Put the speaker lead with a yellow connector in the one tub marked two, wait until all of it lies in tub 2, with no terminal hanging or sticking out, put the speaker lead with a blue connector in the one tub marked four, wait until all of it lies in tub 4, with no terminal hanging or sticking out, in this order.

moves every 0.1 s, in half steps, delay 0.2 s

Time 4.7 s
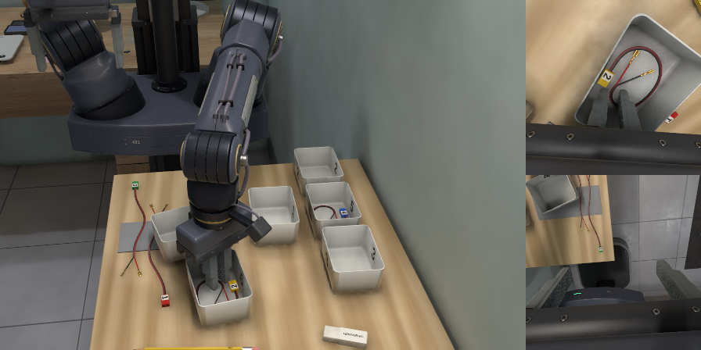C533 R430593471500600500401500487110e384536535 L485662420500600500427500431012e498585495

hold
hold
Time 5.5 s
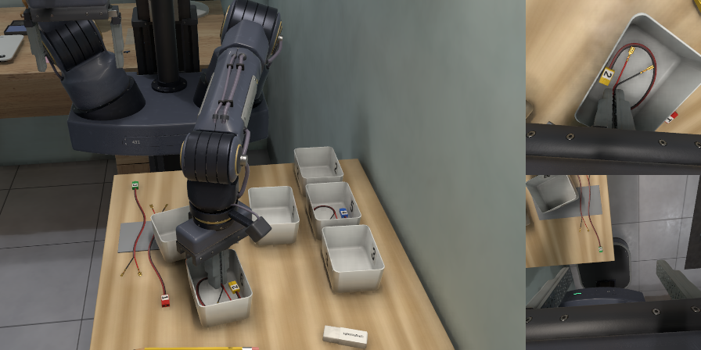C533 R430593471500600500401500487110e384536535 L485662420500600500427500431003e498585495

L500500502500500500507
hold
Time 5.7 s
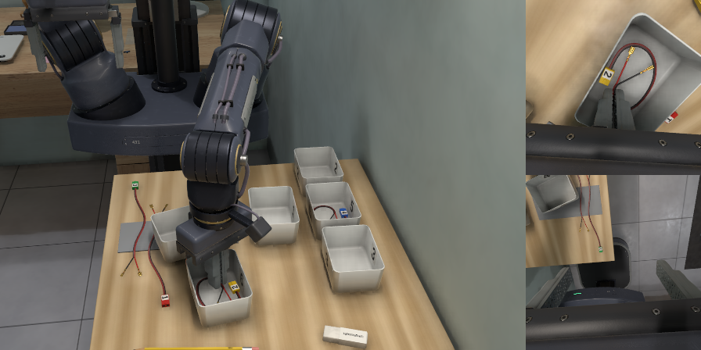C533 R430593471500600500401500487110e384536535 L485662420500600500427500431003e498586495

hold
hold
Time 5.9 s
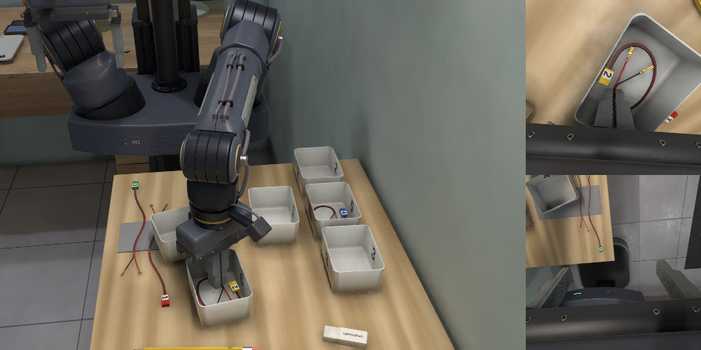C533 R430593471500600500401500487110e384536535 L485662419500600500427500431002e498586495

hold
hold
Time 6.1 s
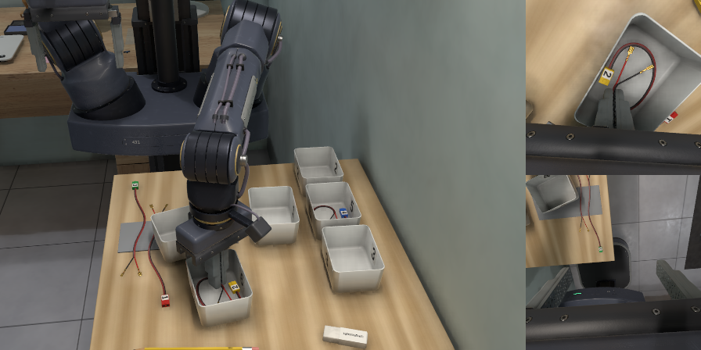C533 R430593471500600500401500487110e384536535 L485662419500600500427500431002e498586495

hold
L500476504
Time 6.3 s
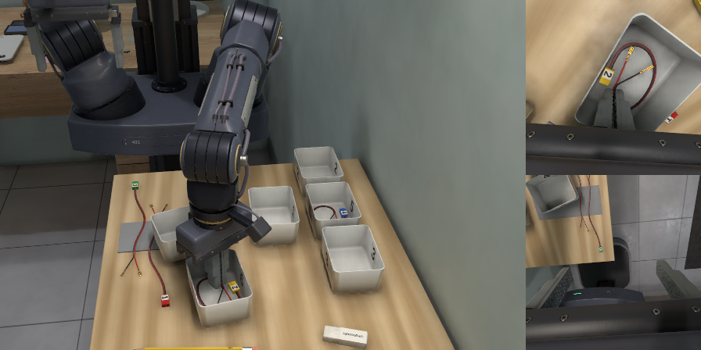C533 R430593471500600500401500487110e384536535 L485662419500600500427500431002e498586495

L500450504
L500426502498496500500
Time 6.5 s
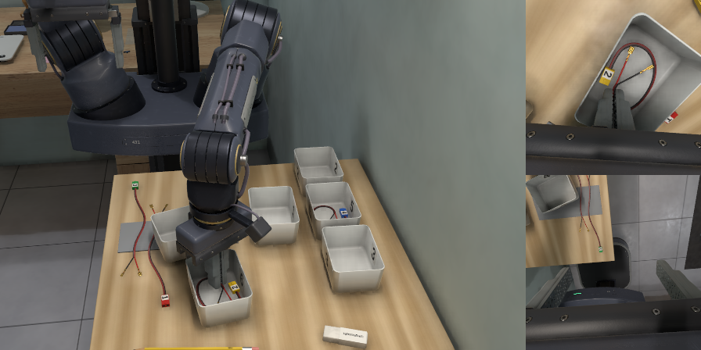C533 R430593471500600500401500487110e384536535 L485662419500600500427500431002e498586495

L500414500496488500500
L502404498492472503500
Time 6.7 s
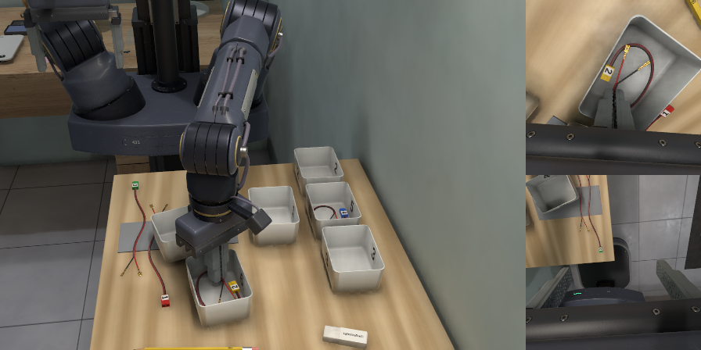C533 R430593471500600500401500487110e384536535 L485657420500600500427500431002e498583496

L502398496488458503500
L502396494486452503500
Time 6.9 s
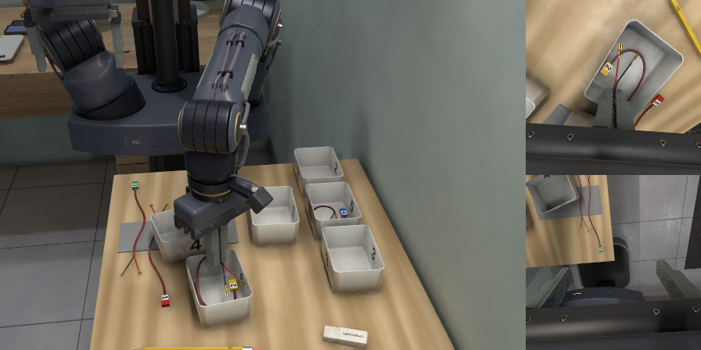C533 R430593471500600500401500487110e384536535 L485648419500600499430499428002e497580497

L502396494486452505500
L502396494483452509500
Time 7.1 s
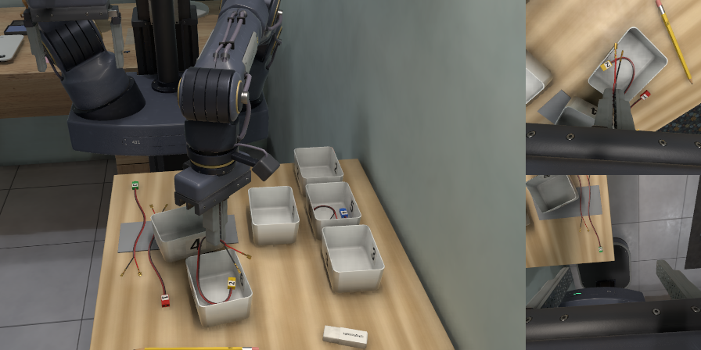C533 R430593471500600500401500487110e384536535 L485637419499600494442495418002e497575500

L502398496481452509500
L508398505479448511500
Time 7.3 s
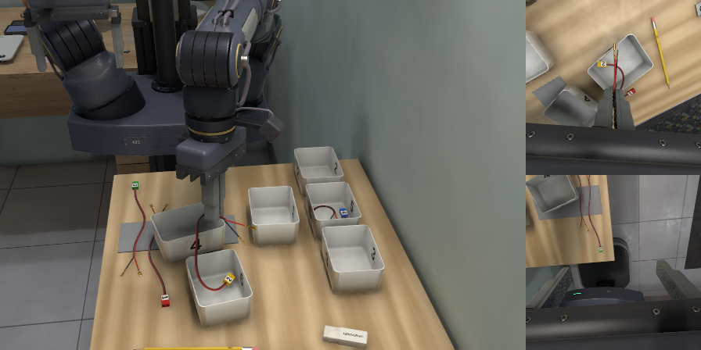C533 R430593471500600500401500487110e384536535 L485625418499599489459489409002e497570502

L519410521481446511500
L535436552497448508500
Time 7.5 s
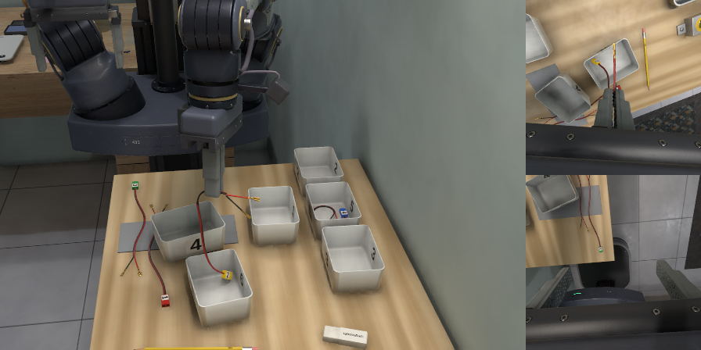C533 R430593471500600500401500487110e384536535 L486614417498598481477481405002e497565506

L549468579516452507500
L556488591522456505500
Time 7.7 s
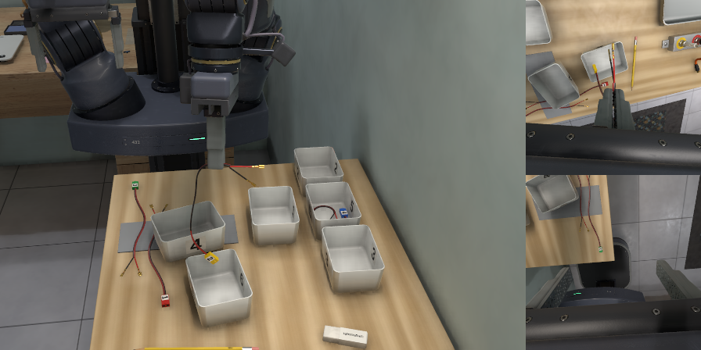C533 R430593471500600500401500487110e384536535 L487604419498596473498473404002e498558512

L556498595522460505500
L556500597524460504500
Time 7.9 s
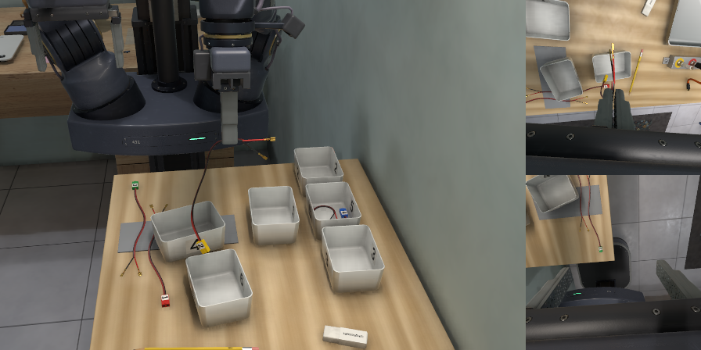C533 R430593471500600500401500487110e384536535 L493600427500598478517478404002e501552517

L554500597522460505500
L554500595518462503500e536470556
